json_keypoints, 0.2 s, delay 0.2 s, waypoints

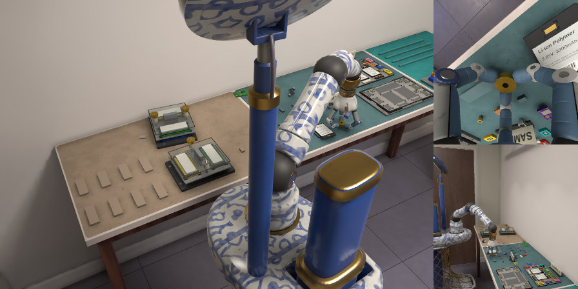R 293 -549 15, 0 0 -100, 96 28 0, 24, tips 0 -20 132, 17 9 131, -18 10 132. Base. Camera -546 564 1046, 65 -41 -64, -56 -83 -4
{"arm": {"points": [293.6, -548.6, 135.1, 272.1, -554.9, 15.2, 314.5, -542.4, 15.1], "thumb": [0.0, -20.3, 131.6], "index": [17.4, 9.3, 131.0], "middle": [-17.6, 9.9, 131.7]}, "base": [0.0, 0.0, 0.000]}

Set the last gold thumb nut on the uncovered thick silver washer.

{"arm": {"points": [298.7, -541.4, 155.1, 284.8, -544.8, 35.0, 312.9, -536.6, 35.1], "thumb": [0.0, -17.9, 130.0], "index": [12.9, 7.1, 128.4], "middle": [-13.0, 7.4, 128.9]}, "base": [0.9, 0.4, 0.000]}
